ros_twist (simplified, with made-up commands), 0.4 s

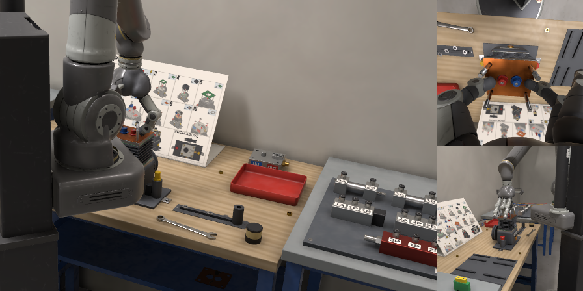R 253 266 970, 1 0 -100, -67 74 -1, 57, tips 0 -41 165, 30 124 157, 0 39 167, -30 125 157. Base. Camera -321 -1184 1596, 47 79 -39, 88 -48 9

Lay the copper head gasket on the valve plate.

twist: {linear: {x: 0.000, y: 0.000, z: 0.024}, angular: {x: 0.00, y: 0.00, z: 0.00}}
gripper: {position: 0.059}
thumb: {thumb_x: 0.000, thumb_y: -0.003, thumb_z: 0.004}
index: {index_x: 0.000, index_y: 0.000, index_z: 0.000}
middle: {middle_x: 0.000, middle_y: 0.000, middle_z: 0.000}
ring: {ring_x: 0.000, ring_y: 0.000, ring_z: 0.000}
cmd_vel: {linear: {x: 0.000, y: 0.000}, angular: {z: 0.000}}
